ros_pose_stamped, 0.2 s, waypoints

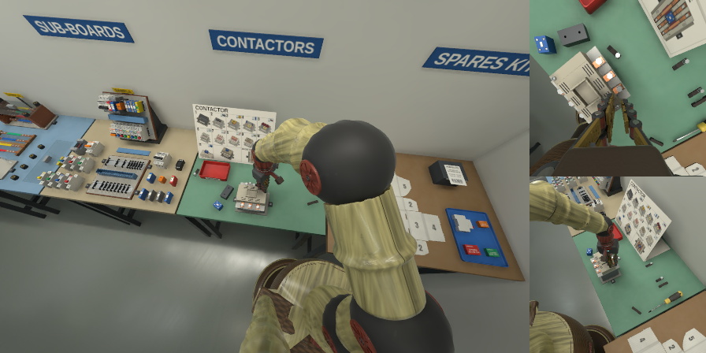R 376 388 132, 0 -1 -100, 96 -27 0, 15. Camera 34 225 933, 43 20 -88, 43 -90 0
pose: {position: {x: 0.3758, y: 0.3883, z: 0.1315}, orientation: {x: 0.797, y: 0.604, z: -0.002, w: 0.002}}
gripper: {position: 0.0146}

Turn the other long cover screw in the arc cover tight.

pose: {position: {x: 0.3756, y: 0.3879, z: 0.1303}, orientation: {x: 0.798, y: 0.603, z: -0.002, w: 0.002}}
gripper: {position: 0.0000}
